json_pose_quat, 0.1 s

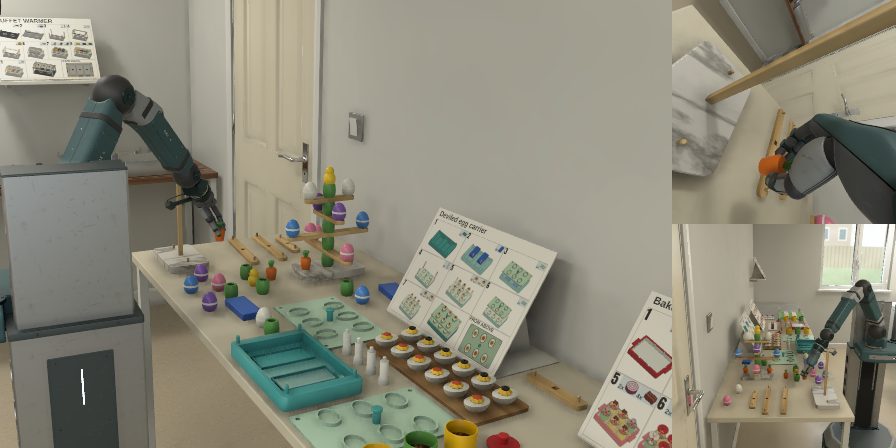R 417 -472 111, -16 -39 -91, 92 -39 0, 24, tips 16 26 124, 22 66 125, 4 65 125. Base. Camera -1670 150 745, 87 -42 -27, -43 -90 3
{"arm": {"position": [0.417, -0.472, 0.111], "rotation": [0.120, 0.813, 0.541, -0.180], "gripper": 0.024, "thumb": [0.016, 0.026, 0.124], "index": [0.022, 0.066, 0.125], "middle": [0.004, 0.065, 0.125]}, "base": [0.000, 0.000, 0.000]}

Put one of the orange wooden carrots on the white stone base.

{"arm": {"position": [0.416, -0.464, 0.111], "rotation": [0.121, 0.810, 0.545, -0.180], "gripper": 0.010, "thumb": [0.017, 0.040, 0.120], "index": [0.021, 0.057, 0.123], "middle": [0.004, 0.061, 0.123]}, "base": [0.000, 0.000, 0.001]}
